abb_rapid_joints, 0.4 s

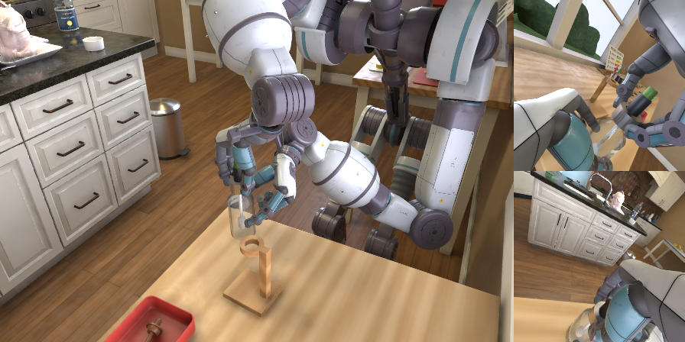R joints 157 11 -134 100 120 -91 173, 666 -76 145, 1 0 -100, -30 -95 0, 33, tips 21 30 153, 31 83 154, 6 85 154. L joints 49 7 -51 125 -42 -96 124, 654 -68 62, 79 -39 -46, -43 -90 4, 32, tips 21 -22 153, 22 -93 154, 9 -55 79. Torso joints 386. Base. Camera 1212 387 636, -67 -50 -54, -59 80 -1
T_ROB_R: MoveAbsJ [156.6,11.0,-134.0,99.7,119.9,-91.4,172.6], vmax, fine, tool0;
T_ROB_R: g_MoveTo 33.3;
T_ROB_R: Set_thumb [20.8,30.5,152.9];
T_ROB_R: Set_index [30.5,83.4,154.5];
T_ROB_R: Set_middle [5.6,85.0,154.5];
T_ROB_L: MoveAbsJ [48.7,6.7,-51.2,125.1,-41.8,-96.2,124.3], vmax, fine, tool0;
T_ROB_L: g_MoveTo 32.0;
T_ROB_L: Set_thumb [20.6,-21.6,153.1];
T_ROB_L: Set_index [21.5,-92.9,154.5];
T_ROB_L: Set_middle [9.0,-55.1,78.8];
Set_torso [385.6];
Set_base [0.0,0.0,0.0];

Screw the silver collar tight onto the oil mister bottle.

T_ROB_R: MoveAbsJ [154.6,14.9,-129.0,104.6,108.8,-93.2,165.4], vmax, fine, tool0;
T_ROB_R: g_MoveTo 36.1;
T_ROB_R: Set_thumb [20.8,29.9,152.8];
T_ROB_R: Set_index [30.7,85.2,154.4];
T_ROB_R: Set_middle [5.4,87.2,154.6];
T_ROB_L: MoveAbsJ [48.7,6.6,-51.1,125.1,-41.7,-96.3,124.3], vmax, fine, tool0;
T_ROB_L: g_MoveTo 16.9;
T_ROB_L: Set_thumb [24.3,-57.1,144.1];
T_ROB_L: Set_index [26.5,-59.3,145.4];
T_ROB_L: Set_middle [9.0,-55.1,78.7];
Set_base [0.2,0.2,0.0];
